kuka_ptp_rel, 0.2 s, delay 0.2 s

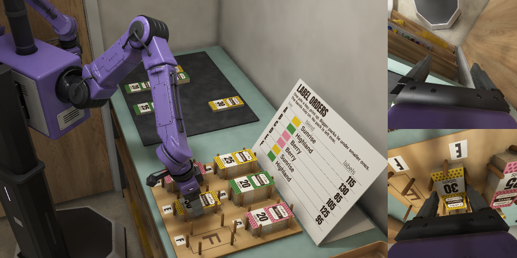R joints 155 33 -101 113 79 -60 -93, 44 -668 909, 21 -15 -97, 57 82 0, 69. L joints 168 16 31 141 -19 -48 51, 310 130 935, 0 0 -100, 26 97 0, 94. Torso joints 693. Base. Camera -640 -1158 1831, 64 46 -62, 58 -81 0

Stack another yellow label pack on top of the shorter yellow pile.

R: PTP_REL {A1 -3.27, A2 -7.10, A3 3.77, A4 3.07, A5 -0.91, A6 -1.37, A7 6.67}
L: PTP_REL {A1 0.04, A2 -0.03, A3 0.12, A4 -0.04, A5 0.12, A6 -0.11, A7 0.07}
